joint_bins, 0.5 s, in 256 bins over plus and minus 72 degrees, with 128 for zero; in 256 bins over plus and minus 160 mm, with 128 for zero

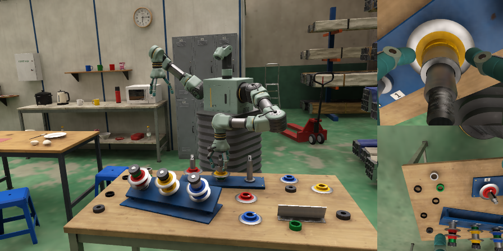R joints -28 133 56 112 -85 111 107, 373 -257 463, 0 0 -100, 0 100 0, 142, tips 0 -82 147, 71 41 147, -71 41 147. L joints 68 52 -85 127 -143 107 -17, 375 224 95, 0 0 -100, 53 -85 0, 64, tips 0 41 146, 35 -20 146, -34 -20 146. Torso joints 440. Base. Camera 1517 1171 647, -68 -70 -21, -71 70 -5

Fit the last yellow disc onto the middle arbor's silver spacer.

128 128 128 128 128 128 128 255 128 128 128 128 128 128 128 128 128 142 129 133 134 139 139 126 118 128 128 128 128 128 128 128 128 128 128 128 128 128
